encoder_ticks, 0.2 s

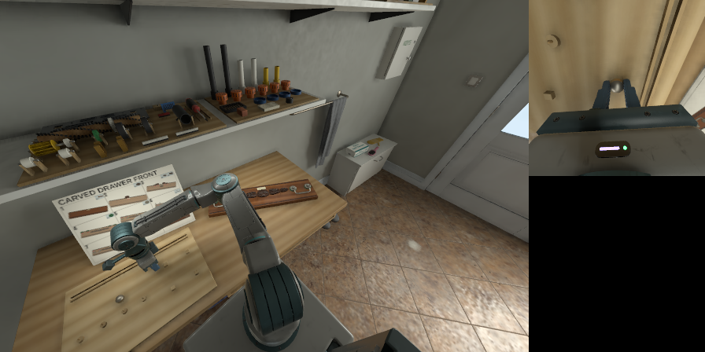R joints 23 91 83 106 -93 84 -12, 500 228 24, 0 0 -100, 100 9 0, 23. Torso joints 588. Base. Camera -14 94 767, 55 -50 -67, -67 -74 0
2308,3082,2994,3257,995,3001,1915,23,588,0,0,2048

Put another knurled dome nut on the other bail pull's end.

2309,3081,3002,3259,997,3008,1915,10,589,0,0,2048
